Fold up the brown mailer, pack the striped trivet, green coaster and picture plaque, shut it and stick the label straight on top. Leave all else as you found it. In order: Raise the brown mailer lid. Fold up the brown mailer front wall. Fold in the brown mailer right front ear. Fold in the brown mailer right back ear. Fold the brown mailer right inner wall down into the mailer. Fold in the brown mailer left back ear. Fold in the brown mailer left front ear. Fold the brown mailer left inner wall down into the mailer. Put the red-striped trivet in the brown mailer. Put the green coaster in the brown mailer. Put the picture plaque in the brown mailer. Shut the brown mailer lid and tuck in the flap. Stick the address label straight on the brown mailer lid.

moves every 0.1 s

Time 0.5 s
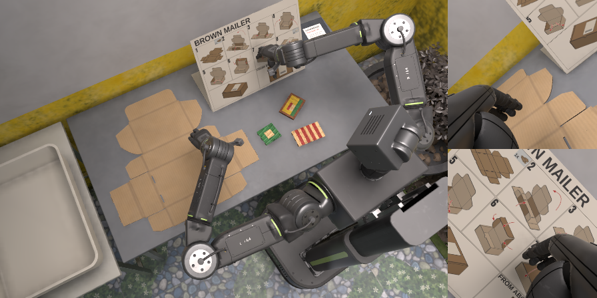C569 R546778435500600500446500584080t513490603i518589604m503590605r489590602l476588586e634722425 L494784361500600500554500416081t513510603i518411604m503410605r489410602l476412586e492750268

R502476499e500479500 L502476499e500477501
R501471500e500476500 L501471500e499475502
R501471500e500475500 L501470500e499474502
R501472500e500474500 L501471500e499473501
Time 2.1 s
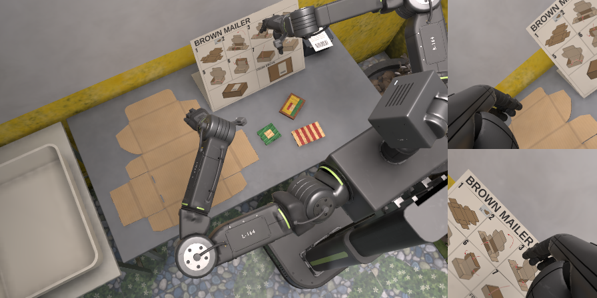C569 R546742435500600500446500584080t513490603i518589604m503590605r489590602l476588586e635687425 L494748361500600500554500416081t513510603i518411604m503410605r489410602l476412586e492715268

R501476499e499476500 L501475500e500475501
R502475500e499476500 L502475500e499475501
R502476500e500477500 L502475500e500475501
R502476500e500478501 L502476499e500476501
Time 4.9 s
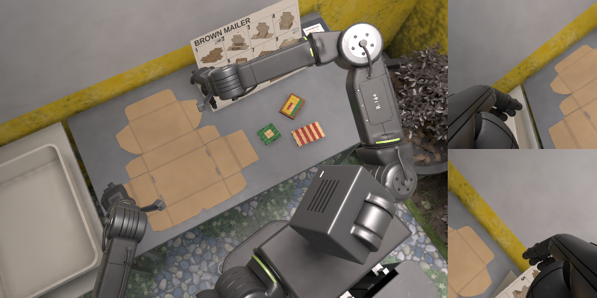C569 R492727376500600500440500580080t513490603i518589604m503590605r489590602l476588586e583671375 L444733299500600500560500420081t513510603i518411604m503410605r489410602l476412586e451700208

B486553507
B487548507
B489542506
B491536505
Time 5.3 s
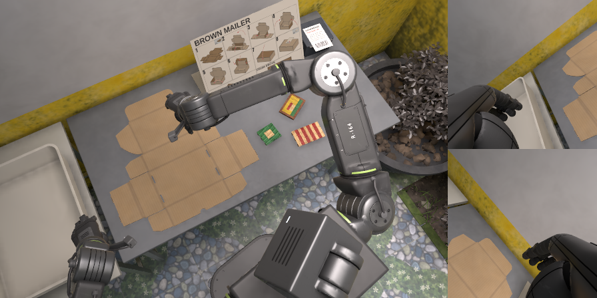C569 R476727358500600500439500579080t513490603i518589604m503590605r489590602l476588586e567672358 L430733280500600500561500421081t513510603i518411604m503410605r489410602l476412586e438700189

B493530504
B494522503
B496514502
hold
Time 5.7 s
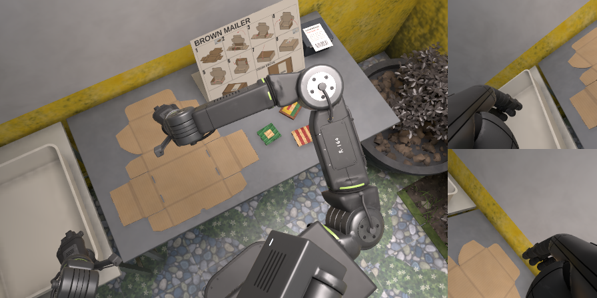C569 R470727350500600500438500579080t513490603i518589604m503590605r489590602l476588586e559672350 L424733272501600500562500421081t513510603i518411604m503410605r489410602l476412586e432699180

hold
hold
hold
hold
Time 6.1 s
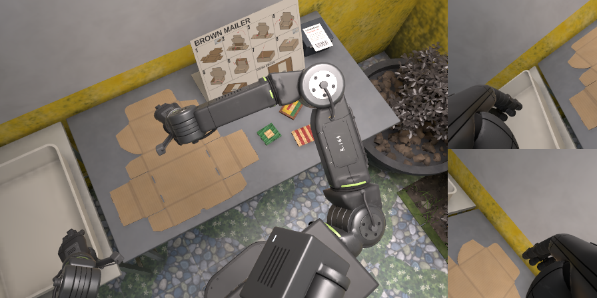C569 R471728351500600500438500579080t513490603i518589604m503590605r489590602l476588586e559672350 L425733273500600500562500421081t513510603i518411604m503410605r489410602l476412586e432700179

hold
hold
hold
hold
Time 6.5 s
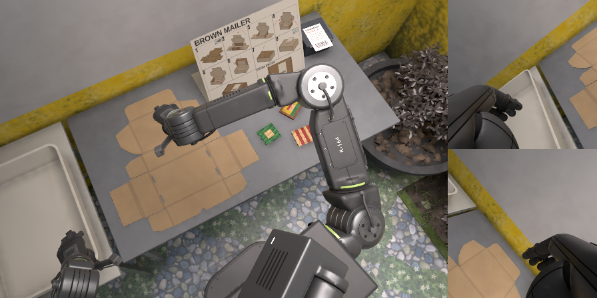C569 R470727350500600500438500579080t513490603i518589604m503590605r489590602l476588586e559671350 L425733272500600500562500421081t513510603i518411604m503410605r489410602l476412586e432700179

hold
L499499501500501501500
L496498503499502503500
L492496507497503505500
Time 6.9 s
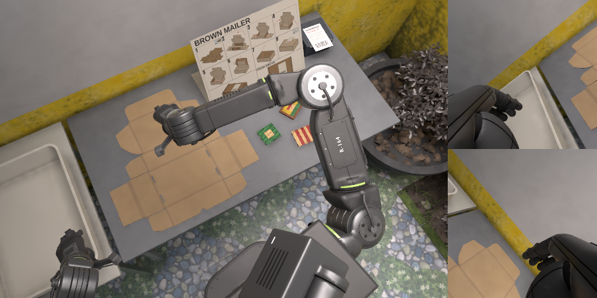C569 R470727350500600500438500579080t513490603i518589604m503590605r489590602l476588586e559671350 L424733273498600499561500420081t513510603i518411604m503410605r489410602l476412586e432699180

L489494512496505508500e492489516
L486494519495507509500e489490522
L485495525495510511500e487494529
L486496533495513511500e485497534
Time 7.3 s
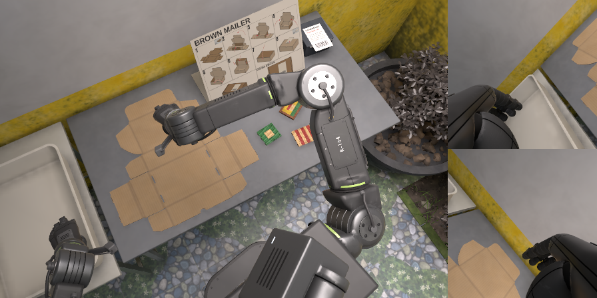C569 R470727351500600500438500579080t513490603i518589604m503590605r489590602l476588586e559671350 L418731280487599493552501415081t513510603i518411604m503410605r489410602l476412586e428696187

L489498540496515511500e485500540
L493502547497516510500e485506546
L497507553498517508500e485518549
L502513556499517505500e487529551
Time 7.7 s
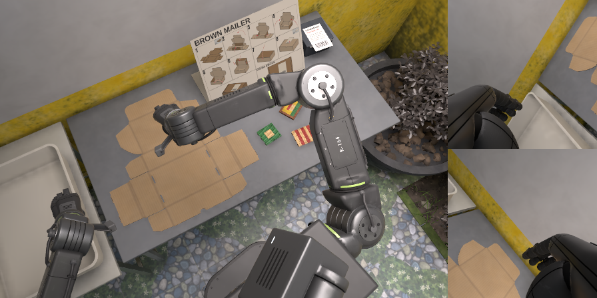C569 R470727351500600500438500579080t513490603i518589604m503590605r489590602l476588586e559671349 L415732297475596493534502406081t513510603i518411604m503410605r489410602l476412586e423697202

Re499501500 L506521556501517502500e492539550
L508529553502515499500e497548546
L509536548503513496500e503556541
L508544540503509492500e510563536
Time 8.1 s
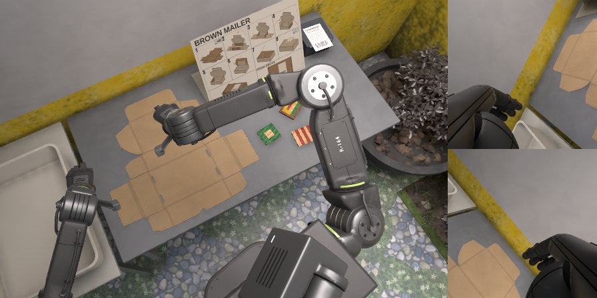C569 R470728351500600500438500579080t513490603i518589604m503590605r489590602l476588586e559672349 L417741315475597498518502402081t513510603i518411604m503410605r489410602l476412586e421713219

L506551531503506490500e517567529
L504558521503503489500e522566520
L502561511502500488500e526563513
L502562502501498488500e528557507
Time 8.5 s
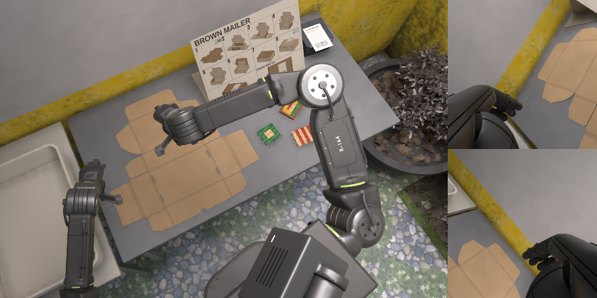C569 R470727351500600500438500579080t513490603i518589604m503590605r489590602l476588586e559671349 L418761324489599501513503401081t513510603i518411604m503410605r489410602l476412586e428736228

L502560495499497489500e529550503
L502555491498497491500e527541500
L503546489498497492500e524532499
L503535490499497494500e518523498
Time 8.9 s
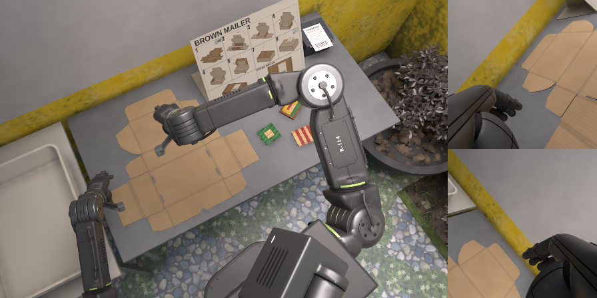C569 R470727351500600500438500579080t513490603i518589604m503590605r489590602l476588586e559671349 L419783321504600499517499402081t513510603i518411604m503410605r489410602l476412586e438751227

L503522493499498496500e512514499
hold
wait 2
L501499499
hold
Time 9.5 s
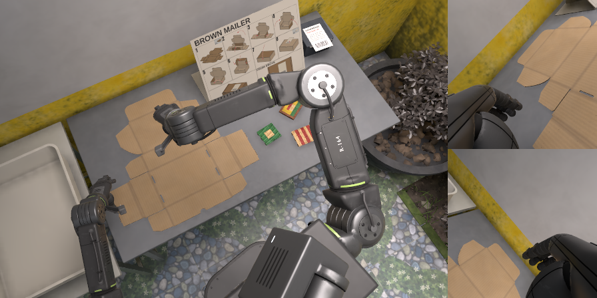C569 R470727351500600500438500579080t513490603i518589604m503590605r489590602l476588586e559671349 L420787320506600499518497402081t513510603i518411604m503410605r489410602l476412586e441755227

hold
L501499500
R501500498499500500500
R501503495496502501500
R501508489489505503500
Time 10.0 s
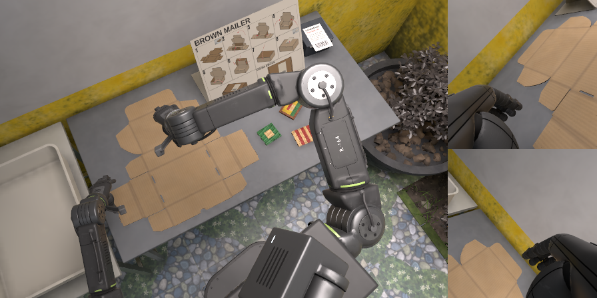C569 R470728349500600497439502579080t513490603i518589604m503590605r489590602l476588586e559672350 L420787320506600499518497402081t513510603i518411604m503410605r489410602l476412586e441755227

R502514482481510505500
R503519473471515507500
R504522466462521507500e506532514
R505522459454527506500e509540516
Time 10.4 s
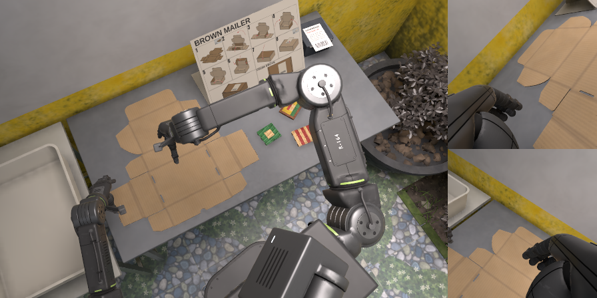C569 R470735338487592462455529585080t513490603i518589604m503590605r489590602l476588586e560678353 L420787320506600499518497402081t513510603i518411604m503410605r489410602l476412586e441755227

R507518456446533504500e514548517
R509512455438540500500e519553516
R511505458431545494500e522556513
R512497463425548488500e527561510 Le500502502
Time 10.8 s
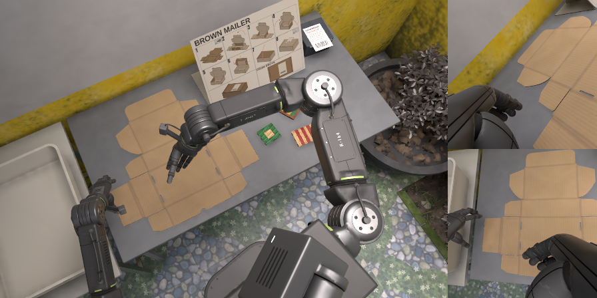C569 R472738321456544422493585552080t513490603i518589604m503590605r489590602l476588586e566696358 L420787320506600499518497402081t513510603i518411604m503410605r489410602l476412586e441755227

R508485468419547484500e529565505
R497470476414542486500e526567499
R484454490411536494500e518571491
R474447516410536502500e513574484
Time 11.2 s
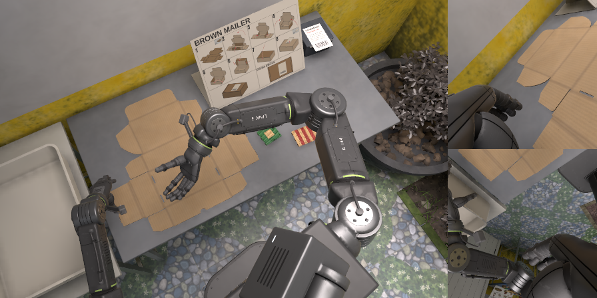C569 R468723314420475446507586450080t513490603i518589604m503590605r489590602l476588586e575718359 L420787320506600499518497402081t513510603i518411604m503410605r489410602l476412586e441755227

R474454550409539503500e514575477
R482478583408543499500e517574470
R497512607407544493500e522572463
R515552616408543488500e527568457
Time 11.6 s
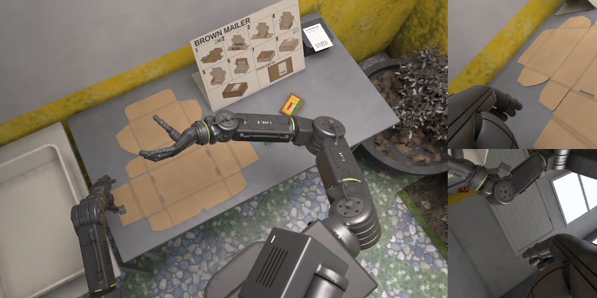C569 R462717347413466535465494407080t513490603i518589604m503590605r489590602l476588586e581742350 L420787320506600499518497402081t513510603i518411604m503410605r489410602l476412586e441755227

R534590610409541484500
R552621593411539480500e534555448
R570635570414537476500e536543450
R580624548423532474500e536526462
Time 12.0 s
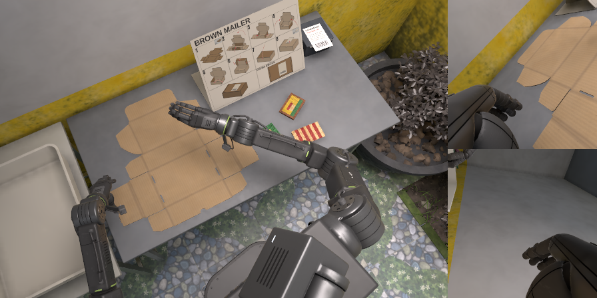C569 R482761380442549565424438478080t513490603i518589604m503590605r489590602l476588586e593761334 L420787320506600499518497402081t513510603i518411604m503410605r489410602l476412586e441755227

R582594529436526474500e532510478
R576561515450520475500e527498492
R568537506459515476500e523491501
R560521498466511478500e519487506
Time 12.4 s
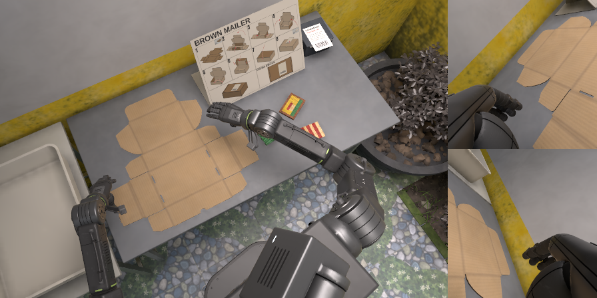C569 R509785385475592530411466530080t513490603i518589604m503590605r489590602l476588586e604762329 L420787320506600499518497402081t513510603i518411604m503410605r489410602l476412586e441755227

R553511493471508480500e516487507
R546505490475505483500e513487507
R538501489480504486500e510489506
R530498490484502489500e508491505
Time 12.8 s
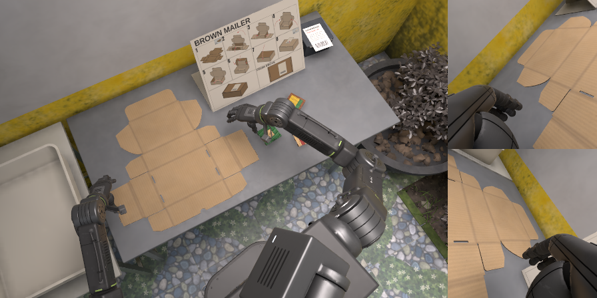C569 R525787380494600502409494542080t513490603i518589604m503590605r489590602l476588586e610757331 L420787320506600499518497402081t513510603i518411604m503410605r489410602l476412586e441755227

R521498491489501492500e505494504
R513498494493500495500
hold
hold
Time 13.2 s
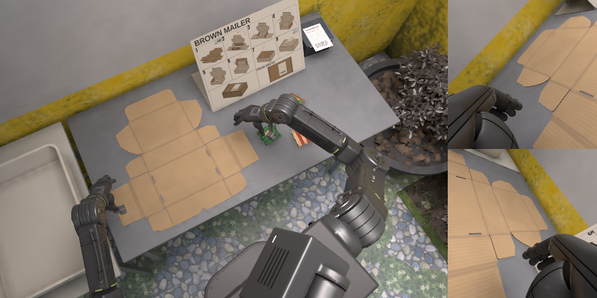C569 R530787378500600494409502542080t513490603i518589604m503590605r489590602l476588586e612756331 L420787320506600498518497402081t513510603i518411604m503410605r489410602l476412586e441755227

hold
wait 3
R501498498
hold
hold
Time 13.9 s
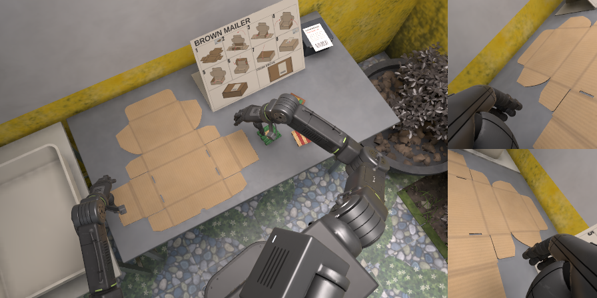C569 R530786378500600494409503542080t513490603i518589604m503590605r489590602l476588586e612755332 L420787320506600498518497402081t513510603i518411604m503410605r489410602l476412586e441755227

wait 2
Lt506497501i500497499m500499500
Lt531478501i501492497m500492499r500497499
Lt548452489i503480488m500478494r499490496l498496498
Lt541431472i504474481m500472489r497477488l494491493
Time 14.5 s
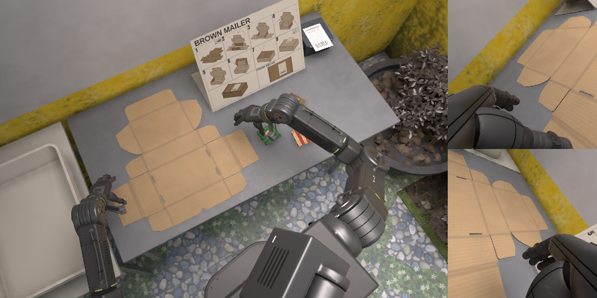C569 R530786378500600494409503542080t513490603i518589604m503590605r489590602l476588586e612755332 L420787320506600498518497402070t554479600i519398598m503394602r489403600l475410585e441755227

Lt508427461i504477481m500476487r496474483l492488490
Lt488449470i502487487m500483487l493489490
Lt483474484r498491491
Lt488489494i501496495m500495495
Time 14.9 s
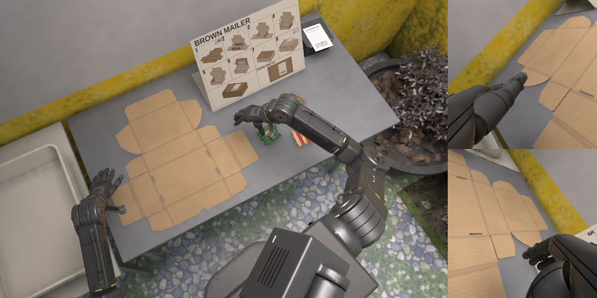C569 R530786378500600494409503542080t513490603i518589604m503590605r489590602l476588586e612755332 L420787320506600498518497402026t552416564i522383586m503372587r485379583l468399574e441755227

Li500497496r500498498l499498498
Rt506503501i500503499m500501500 Lt496498499l499498498
Rt531522501i501510495m500507499r500503499
Rt548548489i503523486m500521494r499510496l498504498 Ll499498498
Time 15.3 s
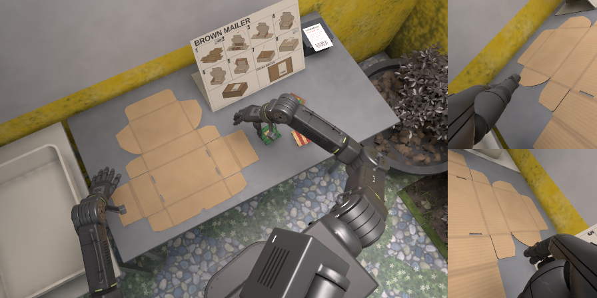C569 R530786378500600494409503542080t533501605i518595602m503595605r489592602l476588586e612755332 L420787320506600498518497402024t546413563i522382585m503371586r485378582l467397572e441755227

Rt541569472i504527480m500532485r497523488l494509493 Lm501500499
Rt508573461i503519484m500525486r496526483l492512490
Rt488551470i502509491m500515489l493511490 Ll500499499
Rt483527484m500508493r498509491
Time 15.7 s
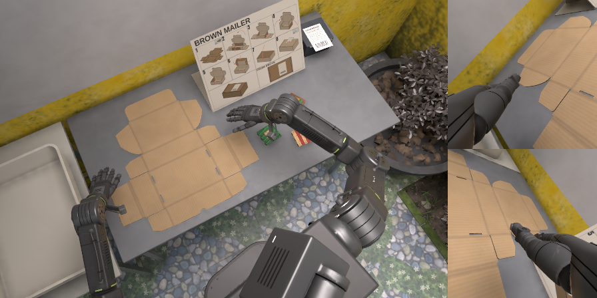C569 R530786378500600494409503542031t559576569i521616587m503624590r486618586l469599577e612755332 L420787320506600498518497402024t546413562i522382585m504371585r485378582l466396571e441755227

Rt489511493i501503496
R500500499t493504498r500502498l499502498
R500513499l499502498 L500513499
R500534499500501500500t498501500 L501534498
